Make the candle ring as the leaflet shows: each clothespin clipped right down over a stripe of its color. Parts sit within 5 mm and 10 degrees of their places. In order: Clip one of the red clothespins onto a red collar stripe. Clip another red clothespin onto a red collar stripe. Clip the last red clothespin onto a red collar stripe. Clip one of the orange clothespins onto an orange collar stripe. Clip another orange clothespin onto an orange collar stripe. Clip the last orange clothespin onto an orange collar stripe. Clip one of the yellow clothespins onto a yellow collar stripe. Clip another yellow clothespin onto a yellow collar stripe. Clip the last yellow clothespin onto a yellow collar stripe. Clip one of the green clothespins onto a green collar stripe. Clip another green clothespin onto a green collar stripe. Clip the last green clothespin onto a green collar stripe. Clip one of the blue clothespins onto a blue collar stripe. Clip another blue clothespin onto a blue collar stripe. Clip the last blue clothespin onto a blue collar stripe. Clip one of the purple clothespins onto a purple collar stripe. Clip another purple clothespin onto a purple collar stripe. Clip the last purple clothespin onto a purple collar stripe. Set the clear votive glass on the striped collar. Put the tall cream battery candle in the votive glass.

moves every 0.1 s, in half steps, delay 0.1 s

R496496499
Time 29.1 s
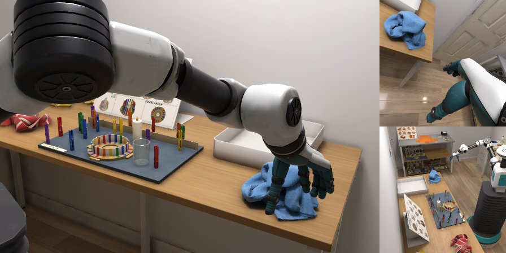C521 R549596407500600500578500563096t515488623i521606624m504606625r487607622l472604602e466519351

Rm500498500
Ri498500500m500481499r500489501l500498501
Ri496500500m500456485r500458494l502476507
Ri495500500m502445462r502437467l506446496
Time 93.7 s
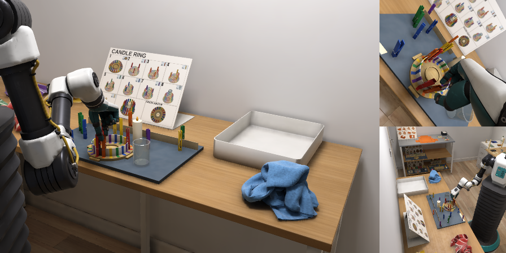C521 R436621542512599498517500599013t515528624i515567625m506543572r490540565l478539557e427604446

R515460581499510510500t501505499i501493499m500500499r500500499
R525480613498514512500t500498500i500501500m500500501r500500501
R528496631498516514500t500505499i500495499m500500499r500500499l500501499
R528500633500518514500t499497501i499502501m500500501r500500501l500501500
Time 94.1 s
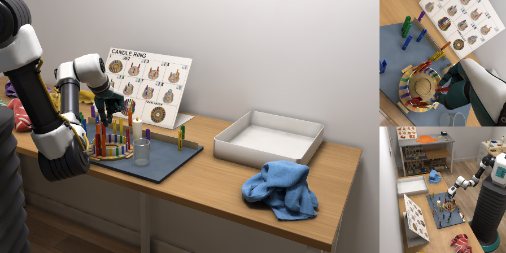C521 R439614555507600497522501597006t516532623i516562625m506543573r490540566l479539559e430603462

R525502627500518514500l500500501
R524504618502516512500
R523504610502516512500
R521504606505516511500
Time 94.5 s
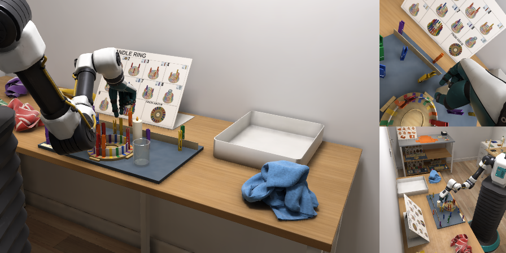C521 R444615579497600496533505594009t515530624i515564626m506543574r490540566l479539560e428597485

R519504598503514510500
R518506589503512508500
R515508577503510508500
R513508562505510507500
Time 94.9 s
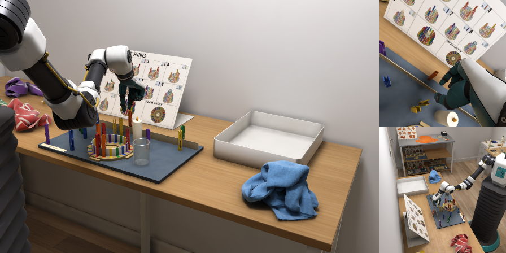C521 R448616599489599497541507591009t515529624i515564626m506543574r490540567l479539560e426587502

R508506544
R503504525502504500500
R499502510502502500500
R498498502
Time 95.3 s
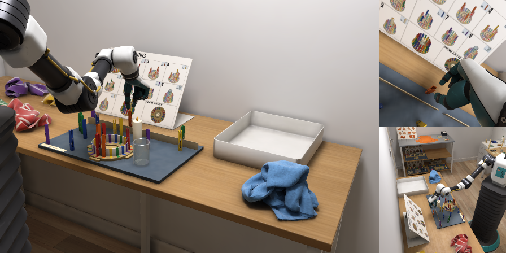C521 R450618608485599499545508589009t515529624i515564626m506543574r490540567l479539560e425579510

hold
hold
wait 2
R499496496
hold
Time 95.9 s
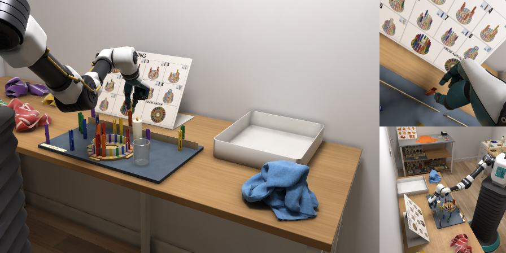C521 R450618609485599500545507589009t515529624i515564626m506543574r490540567l479539560e425579510

R501496496
hold
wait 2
R494502499
R492512499
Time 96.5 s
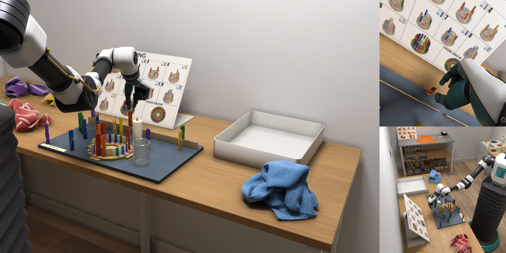C521 R451618609485599500545507589009t515529624i515564626m506543574r490540567l479539560e425579510

R488522500
R490528501t500505500i501494500
R492522501
R496512499t500505500i501493500
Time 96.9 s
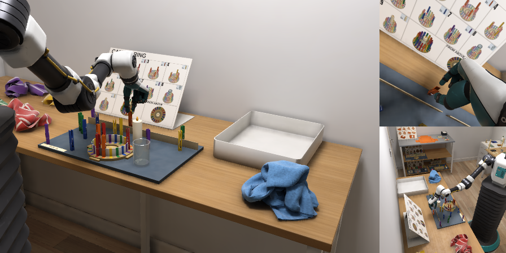C521 R449623609485599500545507589008t515530624i515563626m506543574r490540567l479539560e424580510

R498502498t500505500i500493500
hold
Rt501505498i501493497r500500499l500500499
Rt501511496i502488495m500500497r500500497l500500498
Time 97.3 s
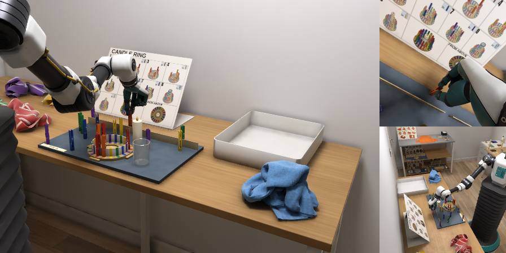C521 R449625609485599500545507589001t515534625i516557627m506543574r490540567l479539560e423580510

Rt502517494i503484493l501500497
R498494498m500500497r500500497
R498486498i503485494m500500497r500500497l501501497
R498472498502502500500i503485494m500500497r500500497
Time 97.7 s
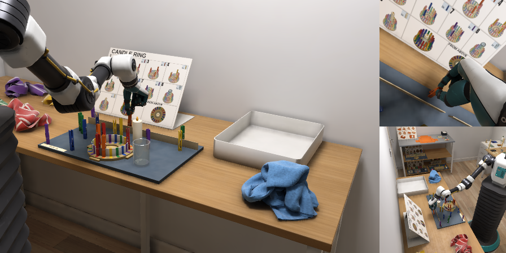C521 R449625609485599500545507589000t515538624i516554625m506543571r490540563l479539557e423580510

R499448490502506500500m500500497r500500497l500500498
R499426478502510500500m500500497r500500497l500500498
R502418456502520498500
R501424436502528498500m500500497r500501497l500501498
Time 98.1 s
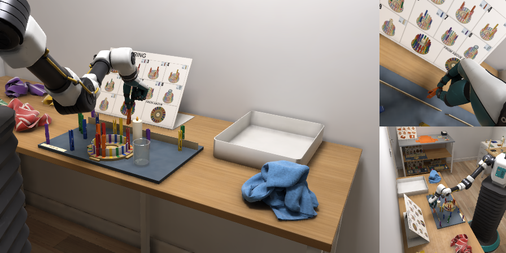C521 R449617608485599502548506587000t515538623i518554625m506543567r491540560l479539554e424581509

R502434415505540497500
R504444402505546495500
R504456383505556495500m500501498r499501499l500501499
R504466371505562493500
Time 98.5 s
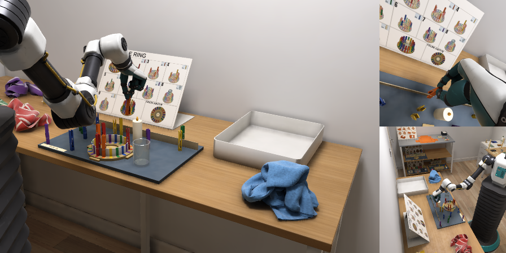C521 R450604594488599508567502574000t515538623i518554625m506543565r491541557l479540552e425589500

R503480365503566492500
R504492373503562492500t502512496m500501499r500501499l500501499
R501506405501546494500
R500514439499530496500
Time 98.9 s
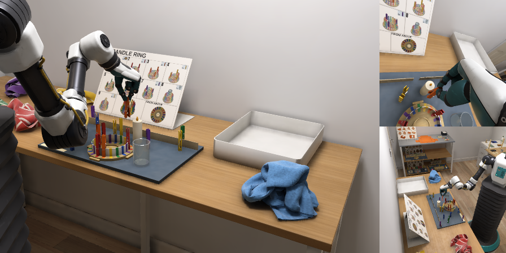C521 R452600570497599515591496541000t515538623i518554625m506545563r490542556l478542551e422598486

R500512472498514498500
hold
R498500498
hold
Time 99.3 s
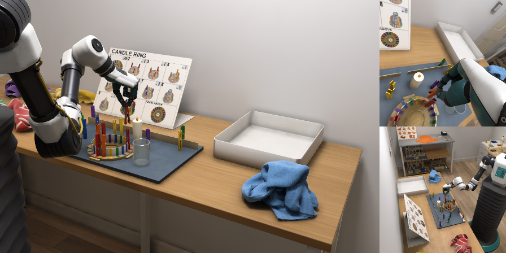C521 R453602562501599516596494529000t515538624i518554625m506545562r490542556l478542551e420600481

Rt503513496r500501500
R496512497496508499500
R496534497494520501500
R496552499492524503500
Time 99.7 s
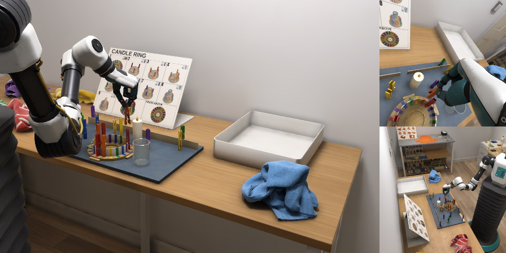C521 R453603562501599515596495527000t516539624i518554625m506545562r490543556l478542551e420600482

R498560500494520501500
R498550500496512501500
R498536498
R498522498500502500500
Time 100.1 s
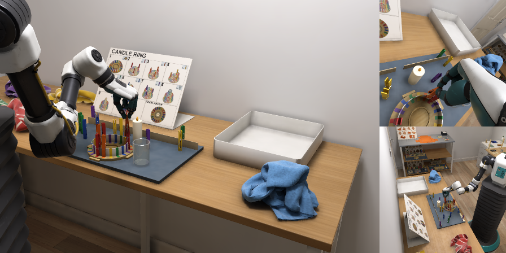C521 R452614562502599510599497515000t516539624i518554625m506545562r490543556l478542551e416601482

R498518498
R498526498
R498536500
R498536498
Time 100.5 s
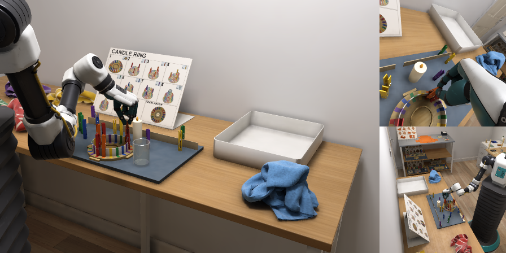C521 R452618562502600510599497514000t516539624i518554625m506545562r490543556l478542551e416601480

hold
hold
hold
R498502500
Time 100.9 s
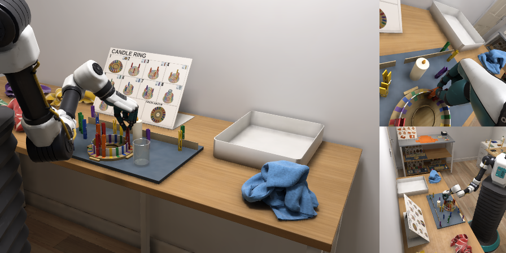C521 R452623562502599510599497514000t516539624i518554625m506545562r490543556l478542551e416602478

Rt502508497i500489496
Rt501502499i500497499
Rt500499500i500501500
Rt500497500i501503500
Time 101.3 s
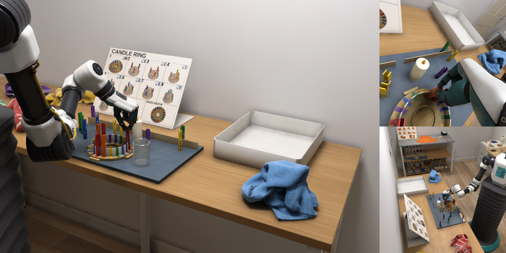C521 R453623562502599510599497514000t516537624i517556626m506545562r490543556l478542551e416602478

Rt500497500i500505499m500500501
Rt500490500i499510499m500499505r500499502l500499501
Rt500490500i498510499m500499506r500498506l501498505
Rt500495500i498505500m500500506r500499504l500498504
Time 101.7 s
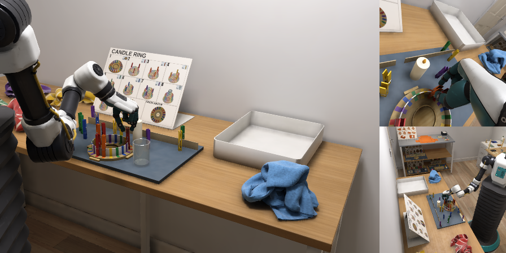C521 R453624562502600510599497514010t516530624i517564625m506545565r490542557l478541551e416602478

R498494500t499500500m500500506r500497504l501498506
R498484500m500499505r500498504
R498472502t499505500i499496500m500499504r500499505l501499504
R493452507l500500502
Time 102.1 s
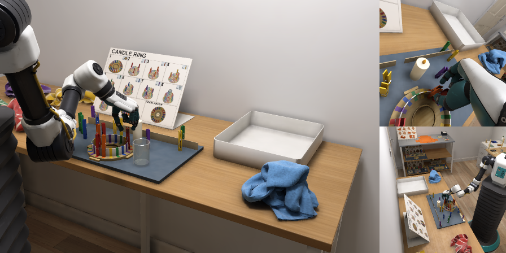C521 R452622562502600510599497514013t515527624i516567625m506544573r490539563l479539558e416602478

R483444522502502502500t500501500i500498500r500501502
R462460553503506508500t501504499i501496499r500501500
R444486581502510512500t500499500i500499500
R437506592504512513500t501505499i501494499m500500499l500500499
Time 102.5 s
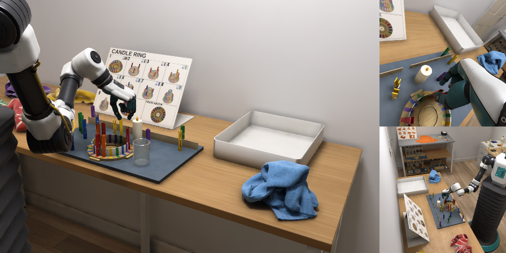C521 R448615568499599511599500512006t515532624i516562625m507543574r490540566l479539560e413600485

R444514583505510511500t501510497i501490497m500500497r500500497l501500497
R460516557503508506500t501514496i502486496
R475512531503504505500t500498501i500501501m500500501r500500501l500500501
R488504510t499491503i498509503l500500502
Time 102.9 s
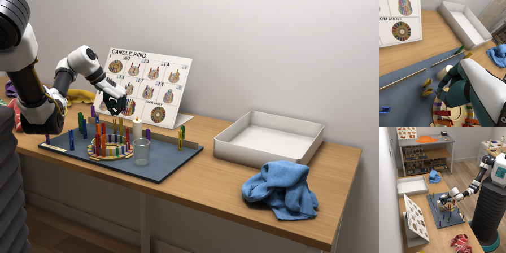C521 R439618583493599513600506505000t516541621i517552623m507543571r490540563l479539557e405592498

hold
R498496500i499505501m500500501l500500501
hold
hold
R498502500
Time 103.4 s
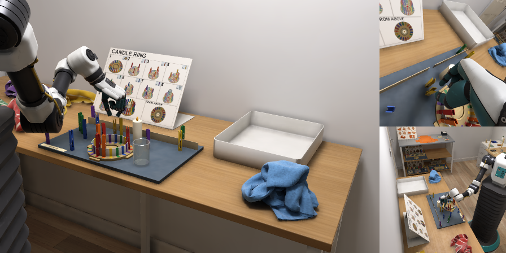C521 R438618584493599514600507505006t515532624i515562625m507543574r490540566l479539560e405592500

R498512502
R497522504
R497530506t500502500i500499500
R497526504t500506500i501495500
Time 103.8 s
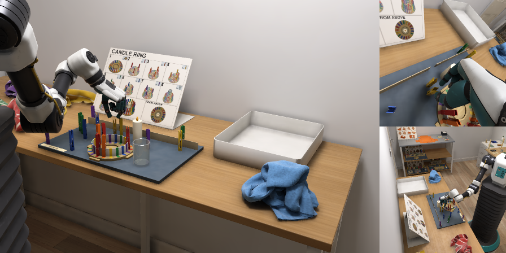C521 R438621585493599514600507505006t515531624i515562625m507543574r490540566l479539560e405592499

R498518502
R498506498500500500500t500505500i501495500
R498500498t500503499i500497499
R498498498t501509497i501491497m500500498r500500498l500501498
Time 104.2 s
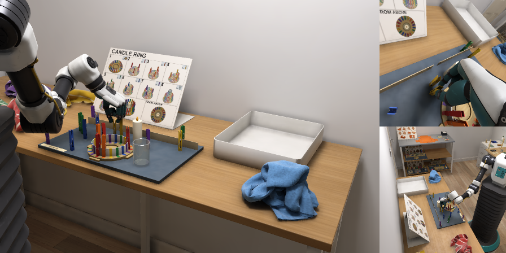C521 R438625586493599514600507505001t515535625i516558626m507543574r490540566l479539560e404592499

Rt502514494i502486494m500500497r500500497l501500497
Rt502516494i503485494m500500497l501501497
R498494498i503485494m500500497r500500497l501501497
R498488498m500500497r500500497
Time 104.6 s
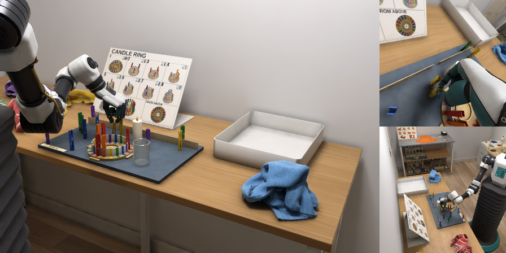C521 R438625586492599513600507505000t515538623i516556625m507544571r490540563l479539557e404592499

R498478498m500500497l500500498
R498458498m500500497r500500497l500500498
R498434498
R498404498m500500497r500501497l500501498
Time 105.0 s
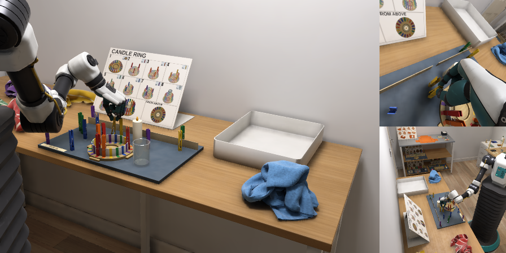C521 R438622586492599514600507505000t515539623i517556625m507544568r491540560l479540554e404591500

R501386496500498500500
R508394483500486498500m500500497r499501498l500501498
R519424466499470494500
R530462448501456490500
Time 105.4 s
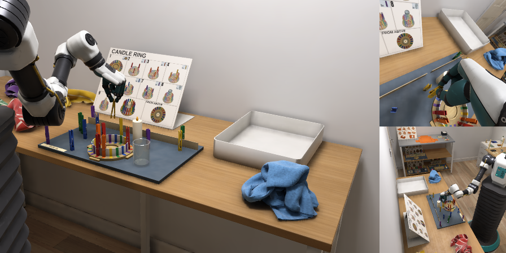C521 R438604585492599514599507508000t515539623i517556625m507544565r490541557l479541552e405588504

R537486437504446488500m500501499r500502499
R540504431504442488500
R540510433504442488500
R530512448503454490500
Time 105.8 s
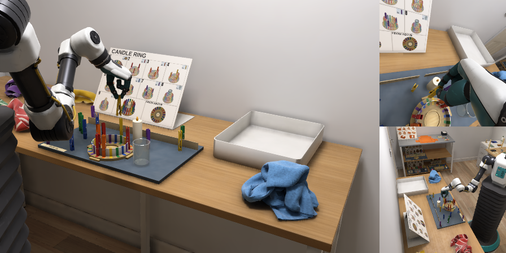C521 R445600574495599513592500539000t515539623i517556625m507545563r490543556l478542551e414596492

R517510464503470494500
R506504483502486498500
hold
hold
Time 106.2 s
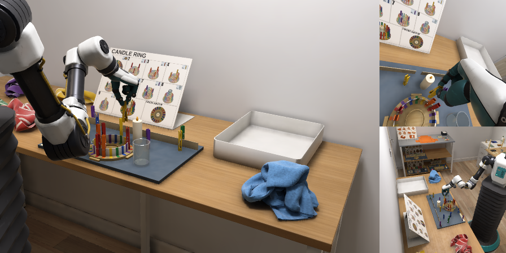C521 R450602566496599514580495559000t515539623i517556625m507545563r490543556l478541551e426600478

R498498502500500500500
R498498500
R498512500500504500500
R496532497500508500500
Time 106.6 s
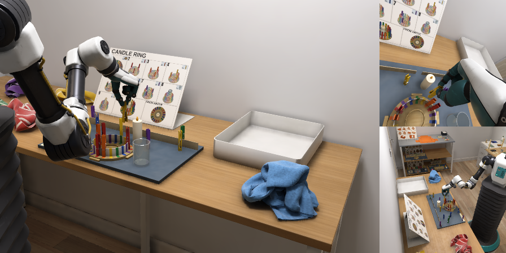C521 R450602567496599514580495560000t515539623i517556625m507545563r490543556l478541551e427600478

R494552499498510502500
R494558499498508502500t502512496
R498550500500506500500
R498536498
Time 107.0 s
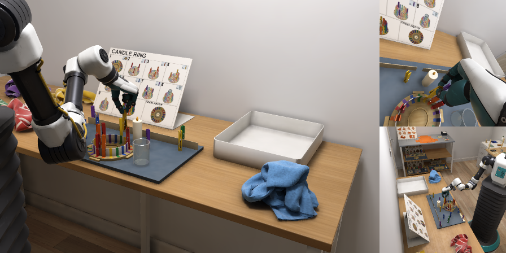C521 R450611567496599513583496556000t515539623i517556625m507545563r490543556l478541551e424602476

R498522498
R498518498
R498524500
R498538500
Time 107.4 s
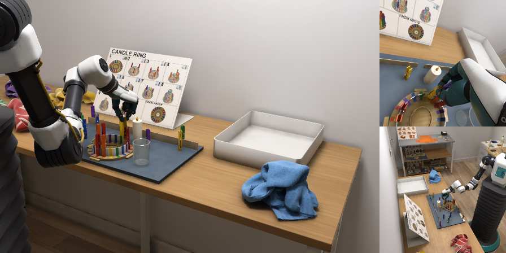C521 R450617567496599514584496554000t516539623i517556625m507545563r490543556l478541551e423603473

R496536499
R498520498
hold
hold
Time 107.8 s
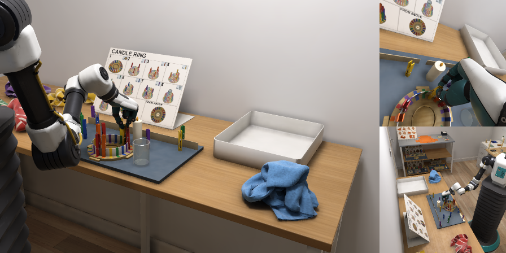C521 R450623567496599514584496555000t516539623i517556625m507545563r490543556l478541551e422603471

hold
Rt502509497i501490496
Rt500503499i500497499
Rt500499500i500501500
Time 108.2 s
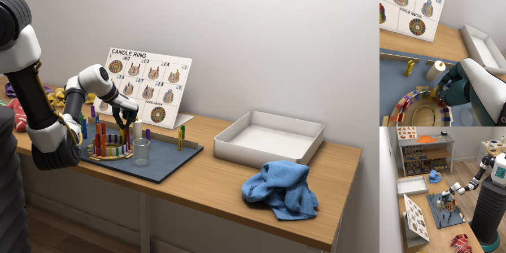C521 R450623567496599514584496554000t516539623i517556625m507545563r490543556l478541551e422603471

Rt500497500i500503500
Rt500495500i500504500m500500501
Rt500491500i499508500m500500502r500499502l501498503
Rm500499507r500498506l500498505
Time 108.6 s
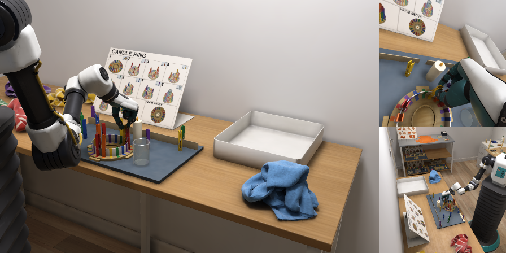C521 R450623567496599514584496554002t515535624i517560625m507545563r490543556l478541551e422603471

Ri499504500m500500506r500499504l500499504
R498494500i499501500m499500506r500497504l500500502
R498484500t500499501m500500502r500498504l500500502
R500470500498500500500t500500501m500499504r500499505l501499504
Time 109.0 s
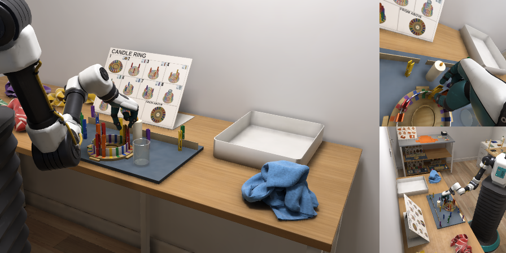C521 R450623567496599514584496554013t515528624i516566625m507544570r490541561l478540555e422603471

R512452500496504499500t500505499i500495499r500501503
R533444499492508497500t500501500i500499500r500501502
R571458498482518496500t500506499i500495499r500501500
R605480497473526494500t500499500i500501500
